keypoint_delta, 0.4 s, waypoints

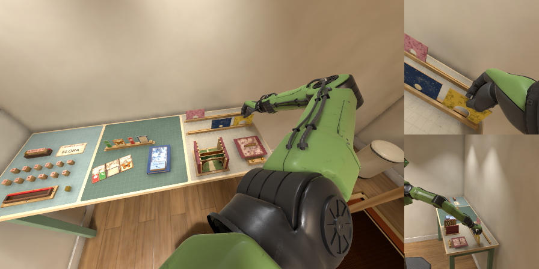R 252 577 649, -13 99 11, -20 -13 97, 0, tips 15 41 124, 24 54 125, 6 54 125, -10 40 60. Base. Head -43 49. Camera 669, 0 76 66, 100 0 0

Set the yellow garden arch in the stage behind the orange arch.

R500483500500501501500501501t501517493i498491496m500494497r500501497 B500500500
